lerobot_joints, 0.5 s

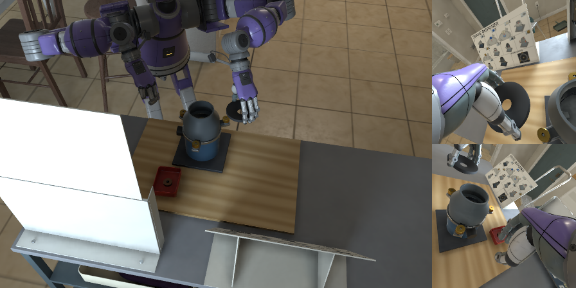R joints 149 68 -95 139 84 -79 63, 403 -174 254, 0 1 -100, 98 17 0, 27, tips 15 26 124, 24 68 125, 6 68 125, -10 40 66. L joints 141 37 -101 102 76 -73 68, 570 93 244, 0 -1 -100, -100 2 0, 92, tips 15 9 124, 22 -97 125, 4 -98 125, -13 -92 122. Torso joints 424. Base. Camera 1389 -337 1148, -60 25 -76, 38 93 1
{"right_j1.pos": 148.7, "right_j2.pos": 67.8, "right_j3.pos": -95.3, "right_j4.pos": 138.8, "right_j5.pos": 83.7, "right_j6.pos": -79.1, "right_j7.pos": 63.5, "right_grip.pos": 28, "right_thumb_x.pos": 15.0, "right_thumb_y.pos": 26.3, "right_thumb_z.pos": 124.2, "right_index_x.pos": 23.5, "right_index_y.pos": 67.8, "right_index_z.pos": 125.5, "right_middle_x.pos": 6.3, "right_middle_y.pos": 68.0, "right_middle_z.pos": 125.0, "right_ring_x.pos": -10.3, "right_ring_y.pos": 40.2, "right_ring_z.pos": 65.5, "left_j1.pos": 140.7, "left_j2.pos": 36.9, "left_j3.pos": -101.1, "left_j4.pos": 102.4, "left_j5.pos": 75.5, "left_j6.pos": -73.2, "left_j7.pos": 68.1, "left_grip.pos": 96, "left_thumb_x.pos": 15.2, "left_thumb_y.pos": 9.2, "left_thumb_z.pos": 123.9, "left_index_x.pos": 21.8, "left_index_y.pos": -96.6, "left_index_z.pos": 125.4, "left_middle_x.pos": 4.2, "left_middle_y.pos": -98.4, "left_middle_z.pos": 125.2, "left_ring_x.pos": -12.5, "left_ring_y.pos": -92.2, "left_ring_z.pos": 121.7, "t1.pos": 423.8, "forward.pos": 0.0, "left.pos": 0.0, "turn_left.pos": 0.0}

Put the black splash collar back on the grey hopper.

{"right_j1.pos": 148.8, "right_j2.pos": 67.8, "right_j3.pos": -95.2, "right_j4.pos": 138.8, "right_j5.pos": 83.8, "right_j6.pos": -79.2, "right_j7.pos": 63.5, "right_grip.pos": 27, "right_thumb_x.pos": 15.4, "right_thumb_y.pos": 26.1, "right_thumb_z.pos": 125.0, "right_index_x.pos": 23.3, "right_index_y.pos": 67.1, "right_index_z.pos": 124.8, "right_middle_x.pos": 6.4, "right_middle_y.pos": 67.2, "right_middle_z.pos": 125.5, "right_ring_x.pos": -10.3, "right_ring_y.pos": 40.2, "right_ring_z.pos": 64.9, "left_j1.pos": 144.8, "left_j2.pos": 26.2, "left_j3.pos": -96.7, "left_j4.pos": 105.5, "left_j5.pos": 80.5, "left_j6.pos": -76.8, "left_j7.pos": 74.1, "left_grip.pos": 80, "left_thumb_x.pos": 16.3, "left_thumb_y.pos": -45.7, "left_thumb_z.pos": 122.9, "left_index_x.pos": 20.3, "left_index_y.pos": -65.1, "left_index_z.pos": 124.4, "left_middle_x.pos": 5.5, "left_middle_y.pos": -81.2, "left_middle_z.pos": 124.2, "left_ring_x.pos": -11.7, "left_ring_y.pos": -86.6, "left_ring_z.pos": 122.1, "t1.pos": 423.1, "forward.pos": -0.1, "left.pos": 0.1, "turn_left.pos": 0.0}
